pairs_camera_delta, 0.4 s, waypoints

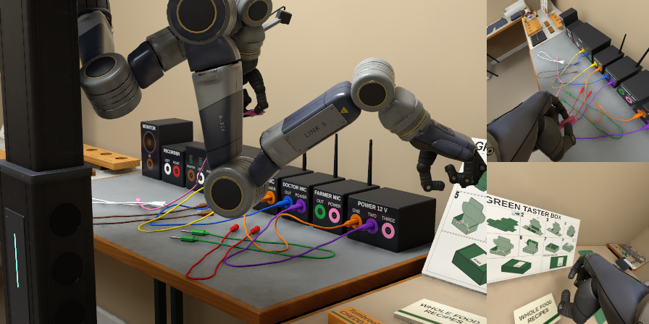R 345 49 1233, 16 91 38, 99 -13 -10, 12, tips 17 28 106, 17 66 107, 7 43 74, -10 40 66, -22 39 59. L 25 -89 1504, 34 93 10, 61 -15 -78, 0, tips 18 -36 105, 18 -58 107, 6 -45 63, -10 -43 56, -22 -41 51. Base. Camera 504, 0 -98 -20

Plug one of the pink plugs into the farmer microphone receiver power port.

R: position x=+0 y=+1 z=+0 grip=+1 thumb thumb_x=-1 thumb_y=+0 thumb_z=+0 index index_x=+0 index_y=+0 index_z=+1 middle middle_x=+0 middle_y=+0 middle_z=+0 ring ring_x=+0 ring_y=+0 ring_z=+0 little little_x=+0 little_y=+0 little_z=+0 | L: position x=+65 y=+123 z=+77 rotation rx=+0.1 ry=+0.0 rz=+0.1 grip=-1 thumb thumb_x=+3 thumb_y=-22 thumb_z=-15 index index_x=+6 index_y=+23 index_z=-18 middle middle_x=+0 middle_y=+0 middle_z=+0 ring ring_x=+0 ring_y=+0 ring_z=+0 little little_x=+0 little_y=+0 little_z=+0 | base forward=+0 left=+0 turn_left=+0.0
